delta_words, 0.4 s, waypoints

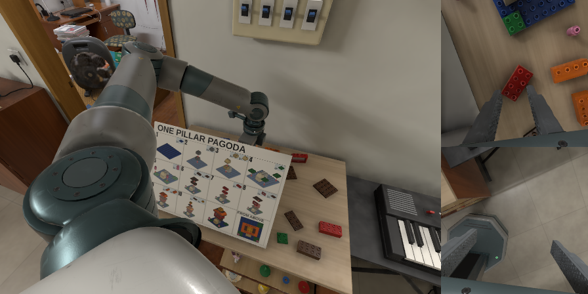R 478 371 -85, 0 100 0, 61 0 -79, 128. L 103 625 543, -2 100 2, 49 0 87, 43. Base. Head 52 45. Camera 1475, 0 71 71, 100 0 0

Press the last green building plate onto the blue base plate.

R right 0 tipaway 0 L right 91 near 83 tipnear 1 cw 30 tipright 1 B500500500 E500500
